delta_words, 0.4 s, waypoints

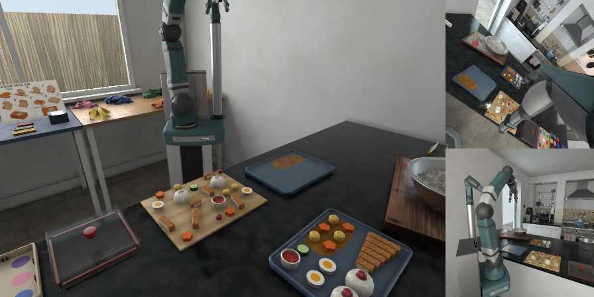R -20 -80 1020, 0 100 0, 61 0 -79, 72, tips 15 -12 123, 16 105 124, 6 44 74. Base. Camera 523, -1 42 91, 100 1 0

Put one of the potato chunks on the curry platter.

R right 4 down 19 near 22 close 12t500512501i499489501m500500500 B500500499
